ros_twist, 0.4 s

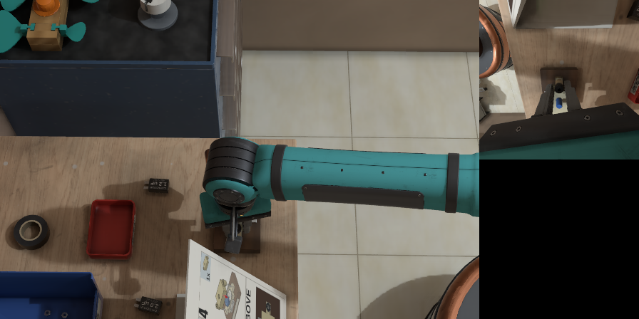R 730 -133 66, 0 0 -100, 99 16 0, 22. Camera 719 407 1363, 0 -46 -89, -100 3 -2

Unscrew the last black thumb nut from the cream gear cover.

twist: {linear: {x: -0.001, y: 0.000, z: 0.000}, angular: {x: 0.00, y: 0.00, z: -1.96}}
gripper: {position: 0.022}
